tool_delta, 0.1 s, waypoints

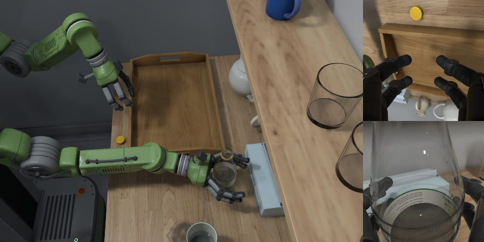R 143 855 461, 97 11 -22, -23 4 -97, 89, tips 18 -52 146, 18 53 147, -18 52 147, -18 -52 146. L -196 798 712, 37 91 -20, -3 23 97, 35, tips 19 25 147, 18 -25 146, -18 -25 146, -18 25 146. Camera 946, -2 79 62, 100 3 0

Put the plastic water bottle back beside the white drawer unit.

R499501491501499500499t500499500i500500500m500500500r500499500 L500500500500500500499i500499500m500500500r500500500
